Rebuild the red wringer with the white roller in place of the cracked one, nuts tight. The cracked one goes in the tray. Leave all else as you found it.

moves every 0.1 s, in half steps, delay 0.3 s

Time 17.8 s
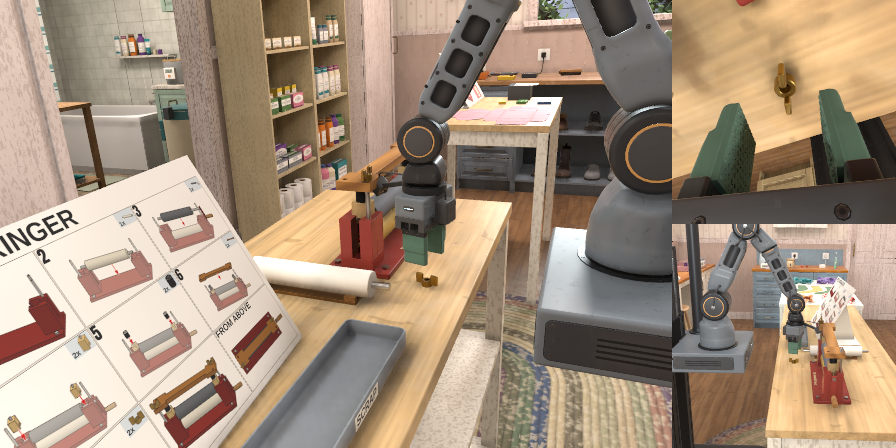C520 R531590462500600500561500579046e577472445

R477406517499492498500
R477408517499494498500
R469410520500492500500
R462416523500488500500
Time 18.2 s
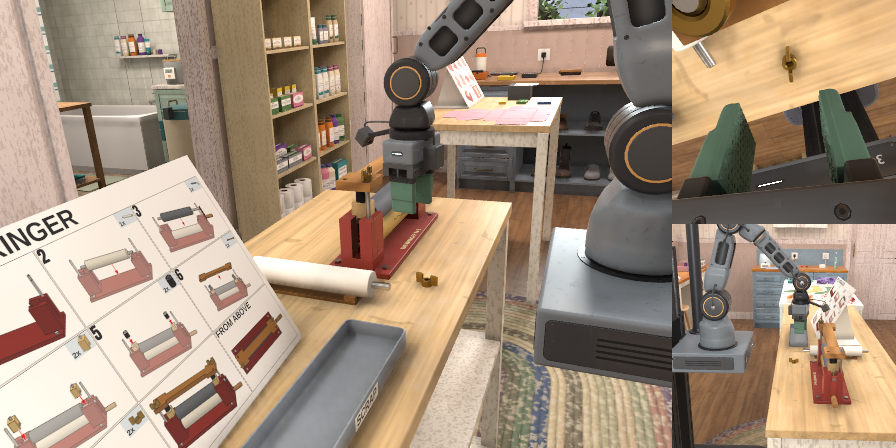C520 R526569464499600501557500582046e589468440

R448442531499484498500
R435484542499478498500
R443520538500482500500
R471542519500492500500
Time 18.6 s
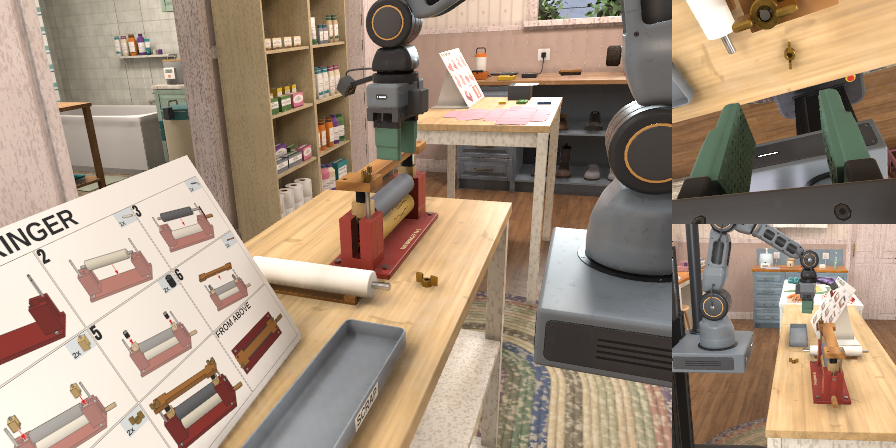C520 R521548468499600501551500586046e593468439

R493540505
R499524503
hold
hold
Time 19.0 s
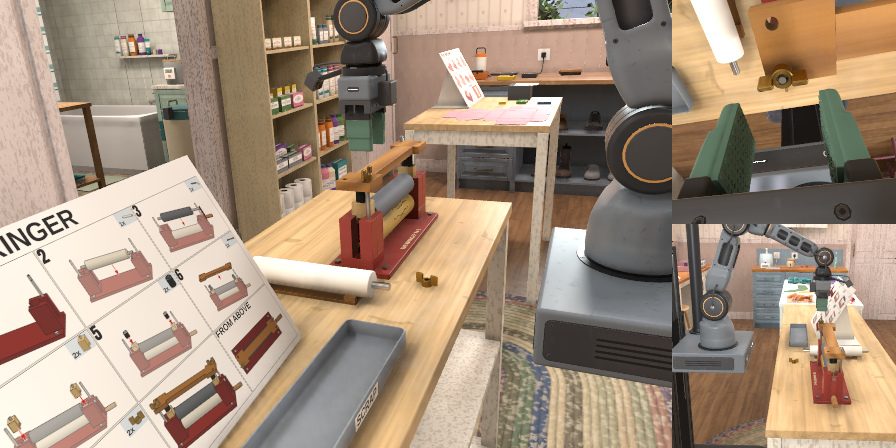C520 R510549474500600500541500591046e583470443

hold
R516510478
R533518455498500501500
R526528465
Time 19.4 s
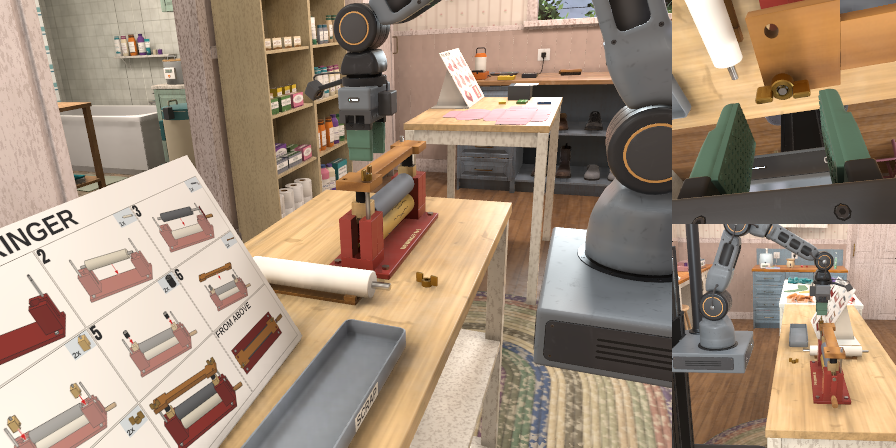C520 R510552474500600500541500591046e582470444

R506538493500502500500
R483530516499510498500
R470512526499518498500
R461502530500522500500
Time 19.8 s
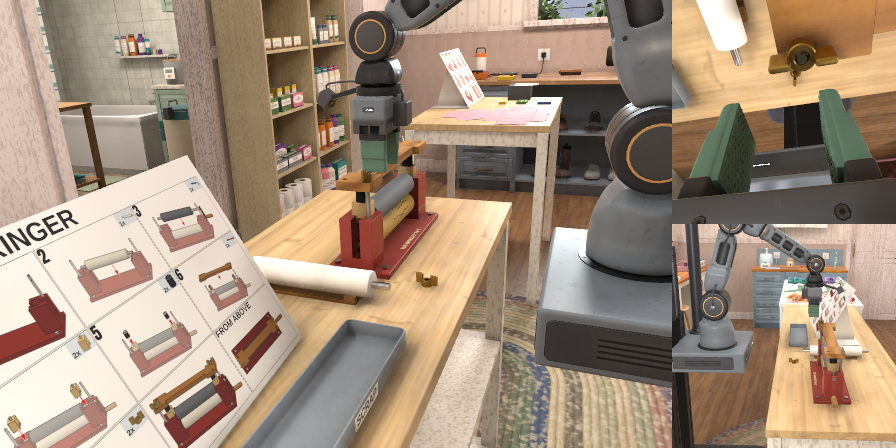C520 R515556467499600500541500591046e586469441

R449502538502522504500
R436504543502522505500
R446506530501520502500
R461500502501520502500
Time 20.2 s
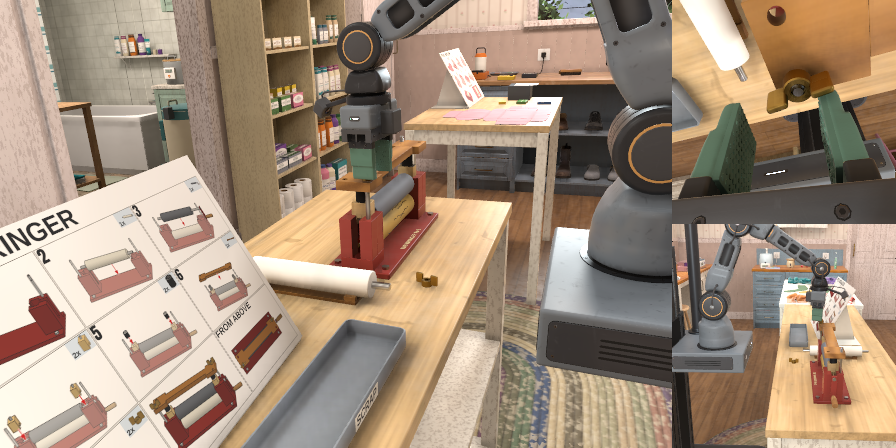C520 R511558470502600499554500584046e580471444

R468500486501522502500
R479502477500522500500
R494502472500522500500
R510502469501524502500
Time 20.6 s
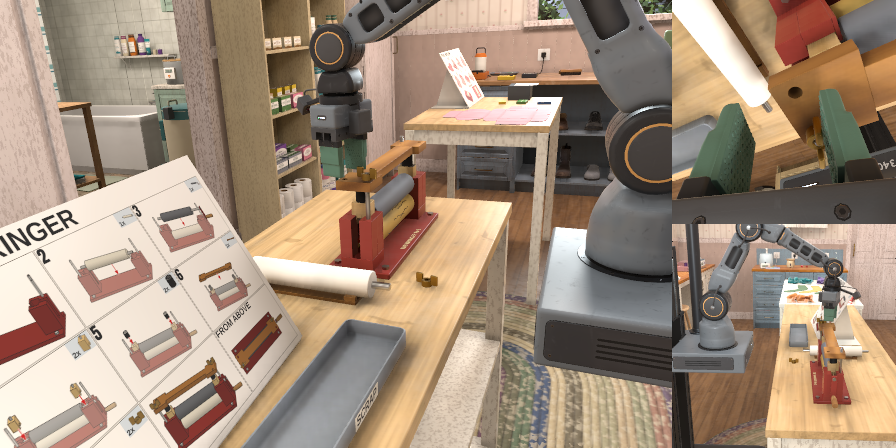C520 R500558475500600500567500574047e572475447

R521502469501524502500
R527504466497524499500
R525502474497522499500
R526502491500522500500
